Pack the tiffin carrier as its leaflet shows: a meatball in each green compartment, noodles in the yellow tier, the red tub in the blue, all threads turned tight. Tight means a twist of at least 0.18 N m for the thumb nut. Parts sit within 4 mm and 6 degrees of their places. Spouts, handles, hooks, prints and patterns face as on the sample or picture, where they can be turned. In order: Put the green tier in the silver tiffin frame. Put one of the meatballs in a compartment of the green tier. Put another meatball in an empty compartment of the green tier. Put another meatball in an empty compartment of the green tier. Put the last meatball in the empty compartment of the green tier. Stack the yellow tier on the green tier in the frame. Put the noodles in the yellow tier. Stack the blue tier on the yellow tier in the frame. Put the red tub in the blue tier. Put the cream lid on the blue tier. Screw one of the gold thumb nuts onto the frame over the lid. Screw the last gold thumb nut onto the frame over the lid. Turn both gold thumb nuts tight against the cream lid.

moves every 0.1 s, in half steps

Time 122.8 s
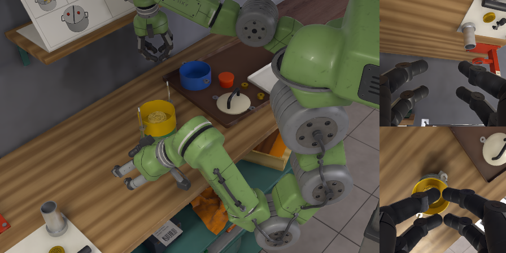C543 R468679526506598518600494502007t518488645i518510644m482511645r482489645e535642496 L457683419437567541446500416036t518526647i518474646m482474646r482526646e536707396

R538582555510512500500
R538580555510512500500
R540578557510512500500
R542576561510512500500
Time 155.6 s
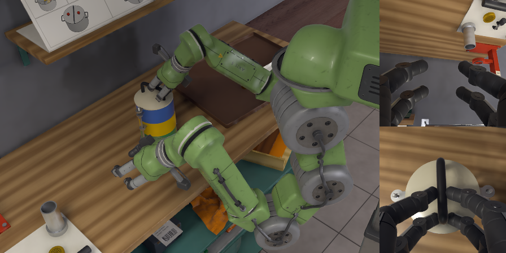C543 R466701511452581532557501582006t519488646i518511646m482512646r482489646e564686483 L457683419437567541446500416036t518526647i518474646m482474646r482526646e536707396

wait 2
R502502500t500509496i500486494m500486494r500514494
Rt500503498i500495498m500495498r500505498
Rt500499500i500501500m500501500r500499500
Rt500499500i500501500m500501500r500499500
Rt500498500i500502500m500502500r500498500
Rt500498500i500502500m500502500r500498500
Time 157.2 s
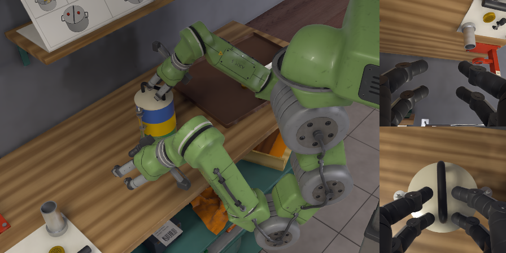C543 R466698511452581532557501582021t519481646i518519647m482518646r482481647e563685484 L457683419437567541446500416036t518526647i518474646m482474646r482526646e536707396

R502472500
R502482500
hold
hold
hold
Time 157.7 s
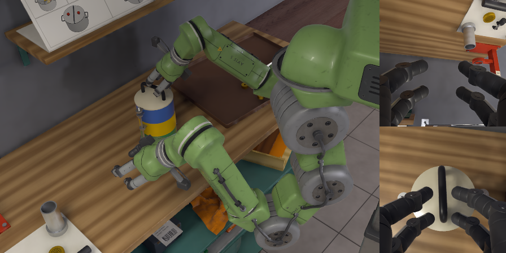C543 R466695511452581532557501582021t519481646i518519647m482518646r482481647e562684484 L457683419437567541446500416036t518526647i518474646m482474646r482526646e536707396

R506480502498502500500t500493500i500507500m500507500r500494500
R512464508496504500500i500508500m500508500r500492500
R531466527486514500500r500493500
R555484546478524499500
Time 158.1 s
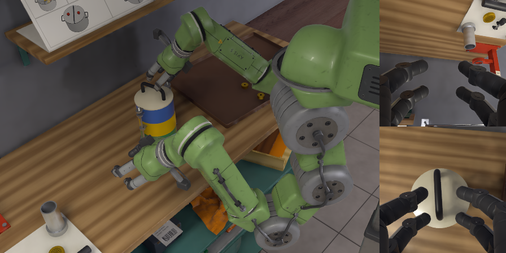C543 R468690513452582532559503581033t519475646i518524647m482524646r482476647e562681485 L457683419437567541446500416036t518526647i518474646m482474646r482526646e536707396

R568510560474530497500i500501500r500499500
R572534562472534495500
R570548562470536495500
R568552562472536495500
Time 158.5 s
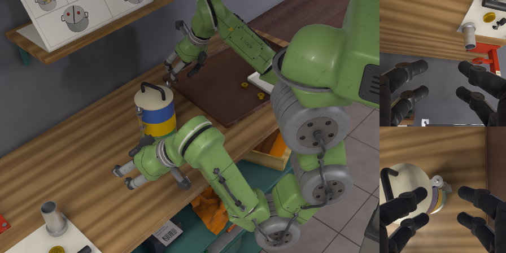C543 R483696526462589523578518561036t519474646i518526647m482526646r482474647e568683491 L457683419437567541446500416036t518526647i518474646m482474646r482526646e536707396

R568554560474536493500
R568552558476536493500
R568552558476536491500
R568552560478536491500
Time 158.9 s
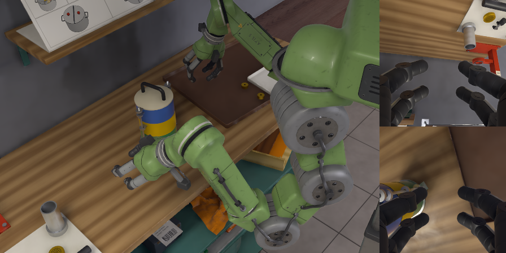C543 R498707539471595515591523534036t519474646i518526647m482526646r482474647e574686495 L457683419437567541446500416036t518526647i518474646m482474646r482526646e536707396

R568552560478538489500
R570552560478538489500
R568552560480538489500
R568552560482538487500
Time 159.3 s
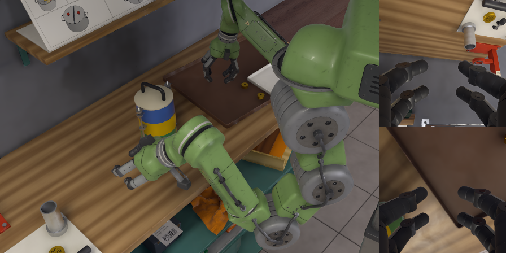C543 R512719552481598506598519504036t519474646i518526647m482526646r482474647e577688500 L457683419437567541446500416036t518526647i518474646m482474646r482526646e536707396

R568552560484538486500
R568550560484538486500
R566550556484538486500
R562546554486536486500
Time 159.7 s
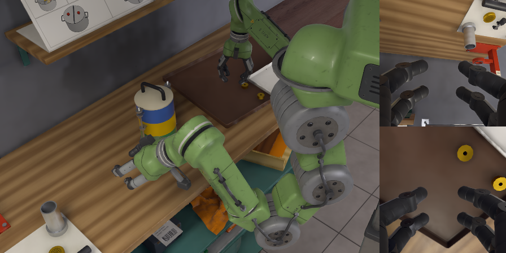C543 R527730564491600497596508475036t519474646i518526647m482526646r482474647e578688508 L457683419437567541446500416036t518526647i518474646m482474646r482526646e536707396

R549536541492528488500
R533524527496518492500
R518512513498508496500
hold
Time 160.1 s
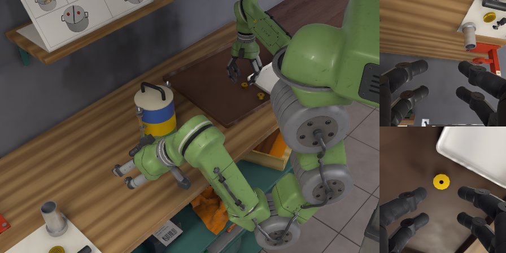C543 R534736571497600492592500460036t519474646i518526647m482526646r482474647e578688512 L457683419437567541446500416036t518526647i518474646m482474646r482526646e536707396

hold
hold
hold
hold
R500498498
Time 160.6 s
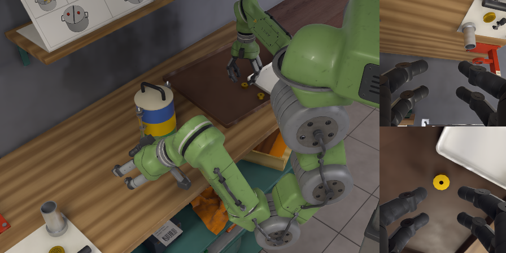C543 R534736571497600493592500461036t519474646i518526647m482526646r482474647e578688512 L457683419437567541446500416036t518526647i518474646m482474646r482526646e536707396

R500498496
hold
hold
hold
R500514500
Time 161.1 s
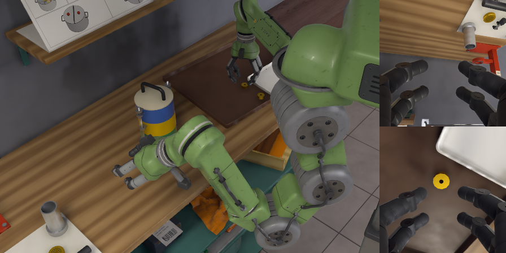C543 R534736571497600493592500461036t519474646i518526647m482526646r482474647e578688512 L457683419437567541446500416036t518526647i518474646m482474646r482526646e536707396

R500530500
R500538498
R502538498
R502530498
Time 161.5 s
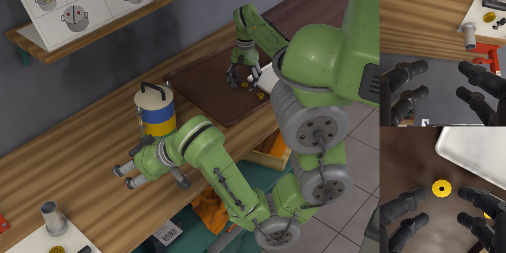C543 R534744571497600493592500461036t519474646i518526647m482526646r482474647e578691512 L457683419437567541446500416036t518526647i518474646m482474646r482526646e536707396

R502520498
hold
R502502498
hold
hold
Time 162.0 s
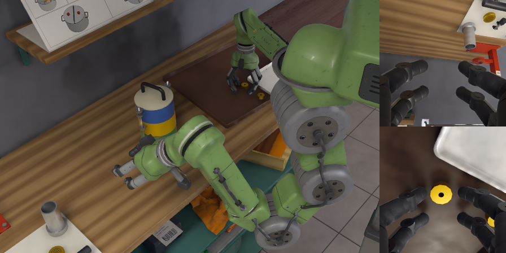C543 R534747571497600493592500461036t519474646i518526647m482526646r482474647e579692512 L457683419437567541446500416036t518526647i518474646m482474646r482526646e536707396

Rt500504500i500494500m500495500r500506500
Rt500510500i500489500m500490500r500511500
Rt500511501i500488500m500489501r500512500
Rt500501500i500497499m500497500r500503499
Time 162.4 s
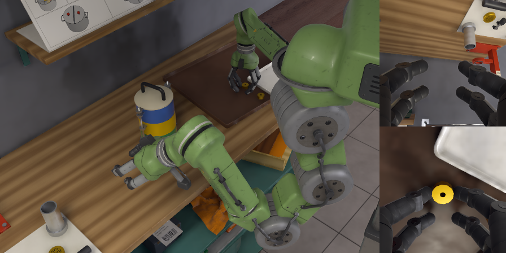C543 R534746571497600493592500461021t519482647i518519647m482518647r482484647e579692511 L457683419437567541446500416036t518526647i518474646m482474646r482526646e536707396

Rt500503498i500492497m500495498r500506497
Rt500506496i500487494m500491495r500509495
R500490500t500508497
R498470498t500509497i500488496m500492497r500508498
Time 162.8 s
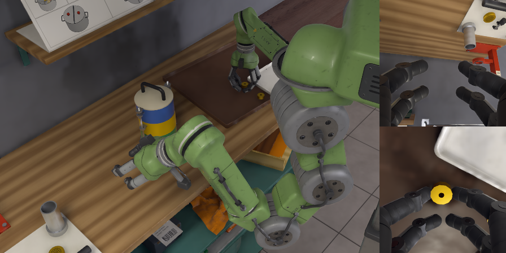C543 R534745571497600493592500461020t519481646i518517646m482510643r482492642e579692512 L457683419437567541446500416036t518526647i518474646m482474646r482526646e536707396

R490448488500496500500
R477430475500488500500m500498500r500502500
R461422463500484500500
R447426450500482500500
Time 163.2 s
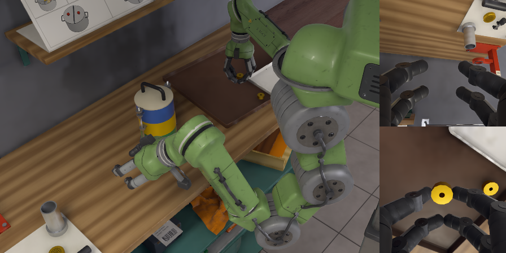C543 R528731565497600493595500468020t519482646i518518646m482508643r482494642e577687511 L458683419437567540446500416036t518526647i518474646m482474646r482526646e536707396

R440434442500482500500
R436442438500482500500
R434446438500480500500
R432448436500480500500
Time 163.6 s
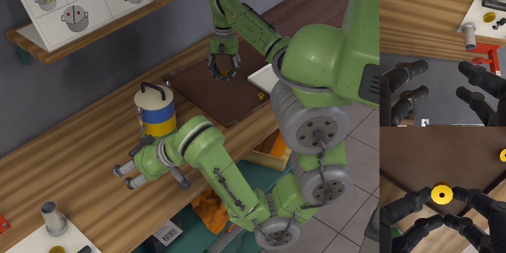C543 R514719552499600494598500482020t519482646i518518646m482508643r482494642e571679507 L457683419437567540446500416036t518526647i518474646m482474646r482526646e536707396

R434448436500482500500
R434446436498482500500
R434446438498482500500
R434446438500482502500
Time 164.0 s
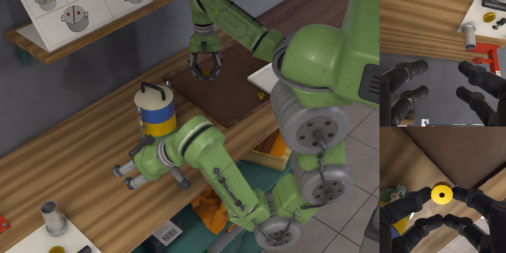C543 R499708539500600493600499496020t519482646i518518646m482508643r482494642e562670504 L457683419437567540446500416036t518526647i518474646m482474646r482526646e536707396

R432448436500482502500
R434448436500482500500
R434448436498482500500
R434446438498482502500
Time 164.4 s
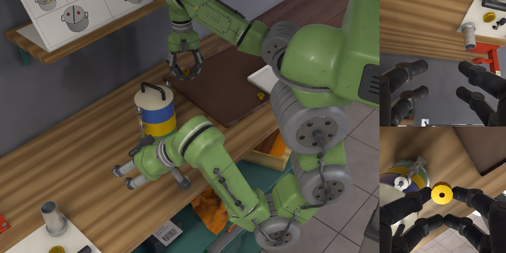C543 R484697525501600493600499509020t519482646i518518646m482508643r482494642e552660501 L457683419437567540446500416036t518526647i518474646m482474646r482526646e536707396

R434446438500480502500
R434450436500480502500
R432454434500482502500
R432460434500482502500
